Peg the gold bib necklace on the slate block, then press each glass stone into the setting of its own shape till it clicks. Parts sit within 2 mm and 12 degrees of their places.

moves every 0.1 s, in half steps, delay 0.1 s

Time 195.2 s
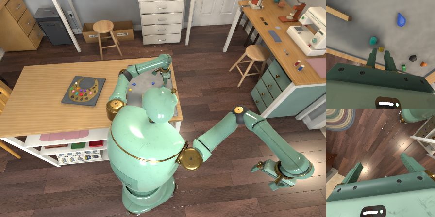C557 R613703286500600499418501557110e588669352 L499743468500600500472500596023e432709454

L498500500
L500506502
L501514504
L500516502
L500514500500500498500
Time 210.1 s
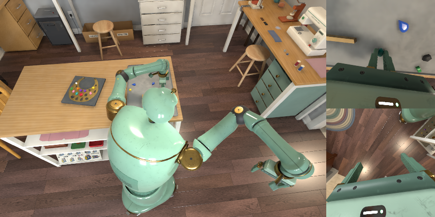C557 R613703286500600499418501557110e588669352 L496746461500600500501500600016e426711454

L490468497500496500500
L471464494500490500500
L446466491500484500500
L424474488498476500500
L407484486498470500500
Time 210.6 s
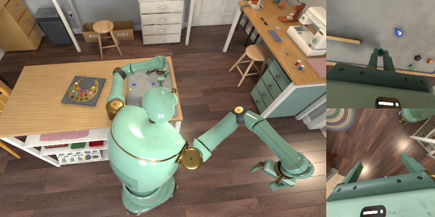C557 R613703286500600499418501557110e588669352 L490739460500600500494500600016e421705454

L395494484498470500500
L386500481498470502500
L384500481498470502500
L384500481498468502500
L385502483498468500500
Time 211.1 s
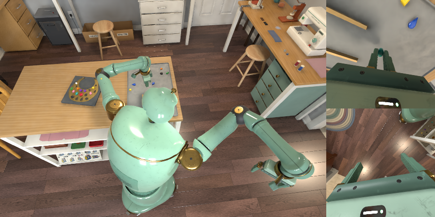C557 R613703286500600499418501557110e588669351 L460736456500600500465500594016e388699443

L385502483498468500500
L385500483498470500500
L386500481498470502500
L387500483500470502500
L385500483500470502500
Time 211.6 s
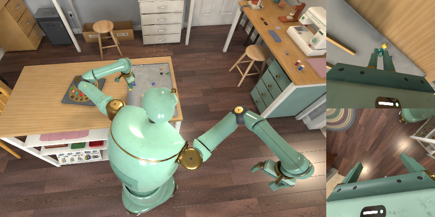C557 R613703286500600499418501557110e588669351 L434736451500600500443501582016e368695424

L385500483500468500500
L387500483500468500500
L387500483500470500500
L387500485498470500500e476496400
L387500485498470502500e484504411
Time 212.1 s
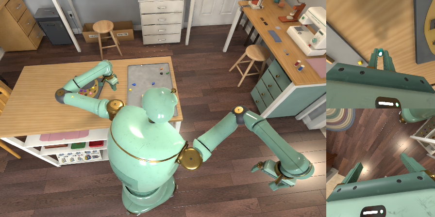C557 R613703286500600499418501557110e588669351 L401737446501600500421501561016e353690389

L385500485500470502500e491506420
L387498485500470502500e497504430
L387498485500468502500e500504441
L389500485500470502500e502506451
L399504487500470502500e501506464
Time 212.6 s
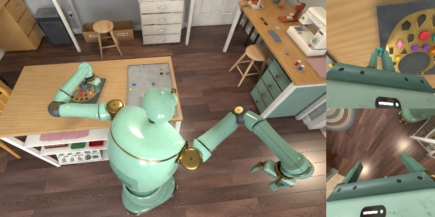C557 R613703286500600499418501557110e588669351 L371736442501600500407501537016e352692371

L418508489500470500500e501506478
L440510492500472502500e502506484
L461510495498478502500
L480508499500486502500
L492504499500494500500
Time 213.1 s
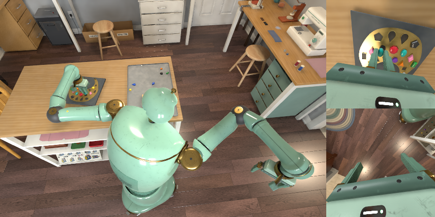C557 R613703286500600499418501557110e588669352 L355738439500600500401500515016e352693367

hold
L500498500
hold
L500502500
L502506498500502502500
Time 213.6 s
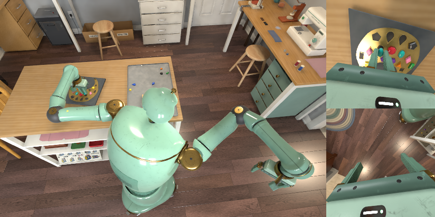C557 R613703286500600499418501557110e588669352 L354739439500600500401500513016e352693367

L502510498
L502510500
L500510500
L500508500
L500508498
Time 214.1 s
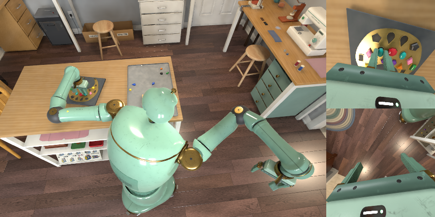C557 R613703286500600499418501557110e588669352 L354742439499600500401499514016e352694367

L500510498
L500508500
hold
hold
L498500500
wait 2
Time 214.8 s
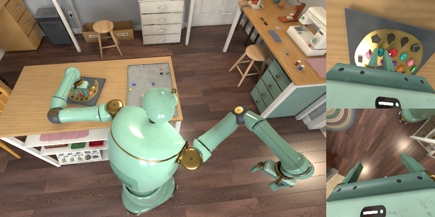C557 R613703286500600499418501557110e588669352 L354743439499600500401499514016e352695367

hold
L500500500500500500515
L500500500500500500505
hold
hold
hold
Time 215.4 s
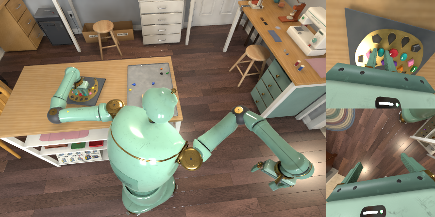C557 R613703286500600499418501557110e588669352 L354743439499600500401499514021e352695367

L500494500
L500488500
L500482500
L502480500500502500503
L511480509500500500500
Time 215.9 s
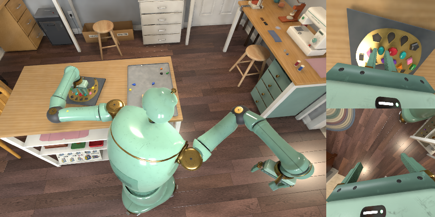C557 R613703286500600499418501557110e588669352 L354740439499600500401499514023e352692367

L527484521
L545490534500498500500e497490537
L558494545500496500500e499490551
L570496555502496498500e501490564
L579496562500496498500e504490578
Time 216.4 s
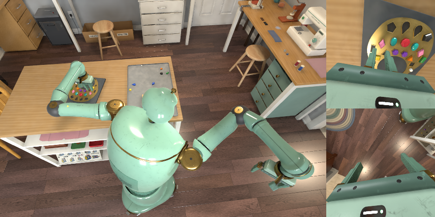C557 R613703286500600499418501557110e588669352 L364737448499600500401499512024e352689375

L583496565500496500500e507492584
L583498565500496500500e514496589
L583498565502496498500e520502590
L586498567502496498500e527508593
L586498567502496500500e533516594
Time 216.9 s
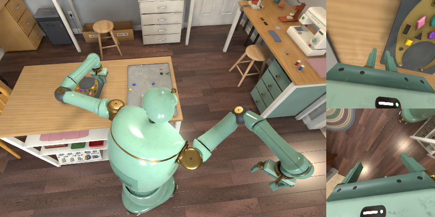C557 R613703286500600499418501557110e588669352 L386737465499600500400500508024e355688397

L585498565502496500500e539524594
L583496565502496498500e547534595
L584496567502496498500
L584496567502496500500
L583498565500496500500
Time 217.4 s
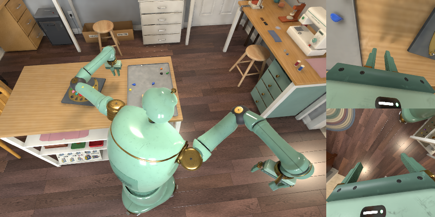C557 R613703286500600499418501557110e588669352 L409737483500600500400500504024e366695422

L584496567502496500500
L584496567502496500500
L584496567502496500500
L584496567502496500500
L582496568504496499500
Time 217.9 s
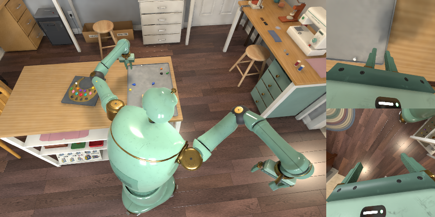C557 R613703286500600499418501557110e588669352 L431737501500600499400500501024e388702443

L579500564504496499500
L568510555502496500500
L555522547502496500500
L537524533504496499500
L523520523
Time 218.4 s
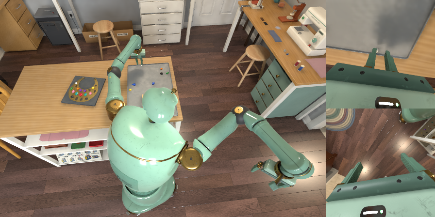C557 R613703286500600499418501557110e588669352 L451741515501600499400501496024e417703454

L510510513
hold
hold
hold
hold
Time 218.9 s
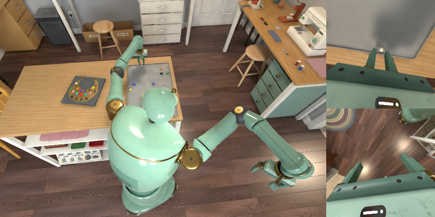C557 R613703286500600499418501557110e588669352 L452743517501600500400501496024e419703454

L497502494500490500500
L497506490500480500500
L497510490500476502500
L497514492500478502500
L499516496500486500500
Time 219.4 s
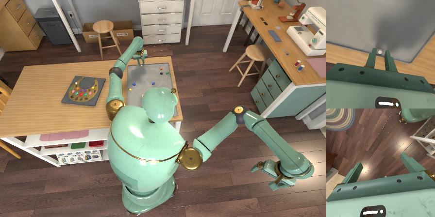C557 R613703286500600499418501557110e588669352 L451745516499600501402499481024e417705454

L500516498
L500512500
L500506500
L498502502
L499500504
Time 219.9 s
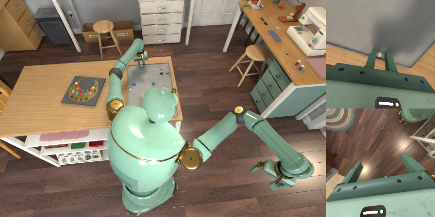C557 R613703286500600499418501557110e588669352 L451748516499600500402500479024e416706453

hold
hold
L498498500
L498498500500500500483
hold
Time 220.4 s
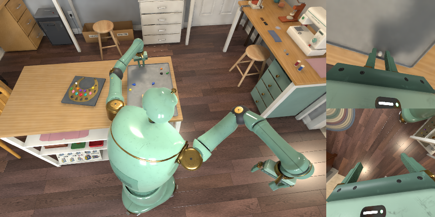C557 R613703286500600499418501557110e588669352 L451748516500600500402500479012e417706454

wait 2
L498496498
L498488498
L500480498
L500474500
L491468493
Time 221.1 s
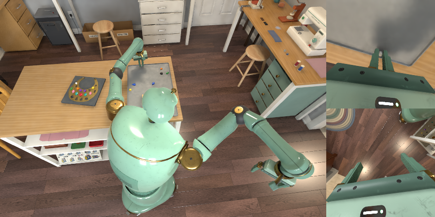C557 R613703286500600499418501557110e588669352 L451745516500600500402500479012e417704454

L476464483500504500500
L458466469500508500500
L440472458498512500500
L427482449498514500500
L416492443498514500500
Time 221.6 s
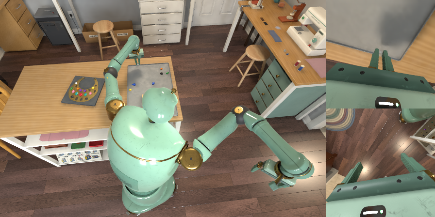C557 R613703286500600499418501557110e588669352 L443738511500600501401500484012e406702451

L411498439498516500500
L409502438496516501500
L409502438496514501500
L409500438498514500500
L409500438498516500500
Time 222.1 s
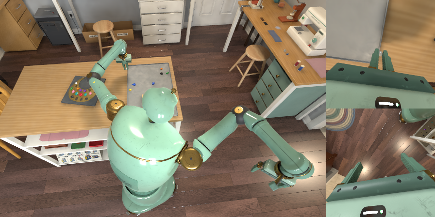C557 R613703286500600499418501557110e588669351 L421737496500600501400500497012e381701438

L409500438498516500500
L409500440498514500500
L407500440498514500500
L407502440500516500500
L409502440500516500500
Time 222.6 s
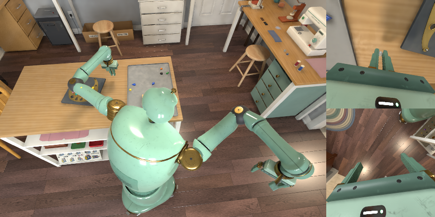C557 R613703286500600499418501557110e588669351 L397736480500600500401500511012e363692417

L411500439500514500500e466480414
L413500441498514500500e473490421
L422502448498514500500e481498432
L436508458498514502500e487502447
L454512470500514502500
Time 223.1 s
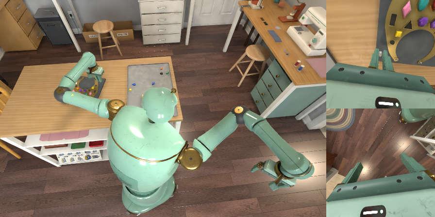C557 R613703286500600499418501557110e588669352 L373737464500600500403500525012e354687393

L469512480500510502500
L482508488500506500500
hold
L498500498
hold
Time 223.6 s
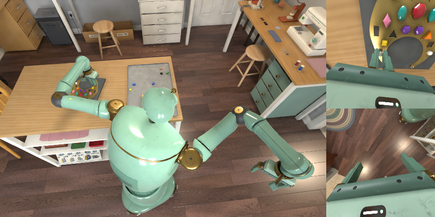C557 R613703286500600499418501557110e588669352 L367739460500600500405500532012e353688389

hold
L500506500498500502500
L498512500496502503500
L498514500
L500510500500500500500
L500508500
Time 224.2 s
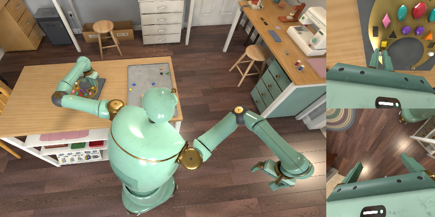C557 R613703286500600499418501557110e588669352 L367741460499600498405499532012e353688390

L500508500
L500510500
L500510500
hold
hold
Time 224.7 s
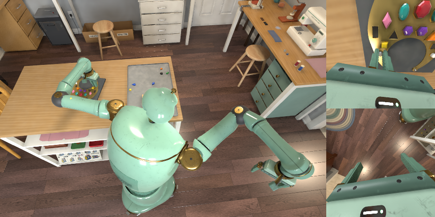C557 R613703286500600499418501557110e588669352 L367743460499600499405499532012e353689390

hold
L500500500500500500500
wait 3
L500500500500500500514
L500500500500500500506
hold
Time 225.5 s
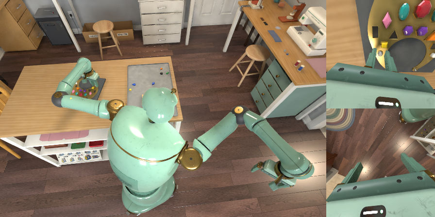C557 R613703286500600499418501557110e588669352 L367743461499600499405499532017e353689390

hold
L498496498
L498490498
L500482498
L500476498
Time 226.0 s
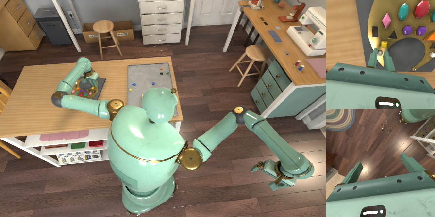C557 R613703286500600499418501557110e588669352 L367742460499600499405499532018e353688390

L506478497500504500506
L520482495500514500500
L538486495500524500500
L555490493500536500500e502506512
L569494491500546500500e502512518
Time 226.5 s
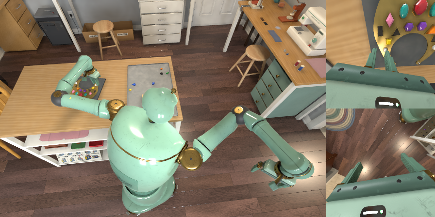C557 R613703286500600499418501557110e588669352 L373737460499600499410499544024e354686390

L582498491500550498500e503510524
L589500488498550498500e507506533
L593498487500550498500e507510535
L591498488500548500500e510510541
L589498488500548500500e515512550
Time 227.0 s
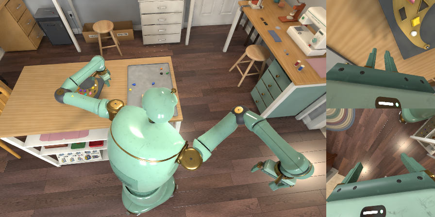C557 R613703286500600499418501557110e588669352 L395737457499600500438500579024e355689396

L589500488500550498500
L589498488500550498500
L589500488500548498500
L587504488500548498500
L581510489500548498500
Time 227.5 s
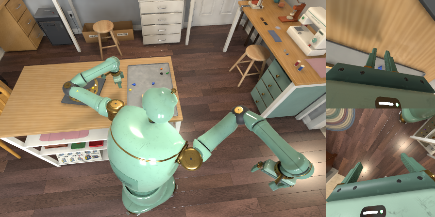C557 R613703286500600499418501557110e588669352 L419737455500600499478500598024e360692411

L567518491500550500500
L552524493500546500500
L534522495502536498500
L520516495502524498500
hold
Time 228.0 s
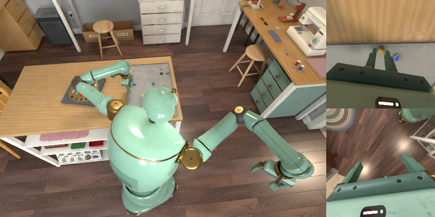C557 R613703286500600499418501557110e588669352 L434743453500600500519500598024e367696424

hold
L500498500500500500500
hold
hold
L500502502
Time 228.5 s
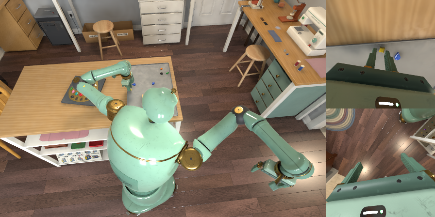C557 R613703286500600499418501557110e588669352 L434743453500600500520500598024e368696424

L503504504
L504506503500502500500
L504510501
L502514500
L500514500
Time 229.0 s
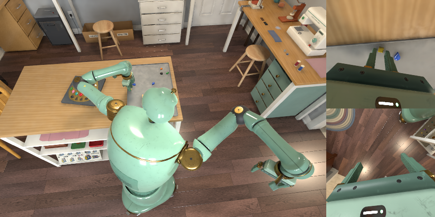C557 R613703286500600499418501557110e588669352 L435745454500600500521500598024e368696425

L500512500
L500508500
L496504501
L494500501500500500484
hold
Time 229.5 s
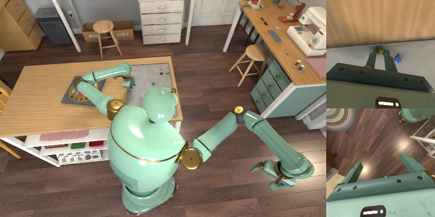C557 R613703286500600499418501557110e588669352 L434747454500600500521500598024e368696425

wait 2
L498498498
L498492498
L498484498
L500478500
L496472501500498500500
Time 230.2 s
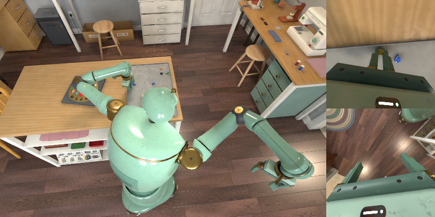C557 R613703286500600499418501557110e588669352 L434746454500600500521500598014e368696424

L482468500500492500500
L466466501500482500500
L444472502500472500500
L428478504500464500500e464486442
L414488506500460500500e463488432
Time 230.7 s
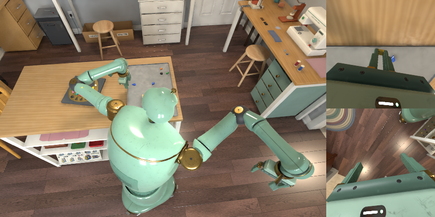C557 R613703286500600499418501557110e588669352 L425738454500600500506500600014e362693416

L406494507500458500500e466492430
L402498505500460500500
L402500505500460500500
L402500505498460500500
L402500507498458502500e485496448
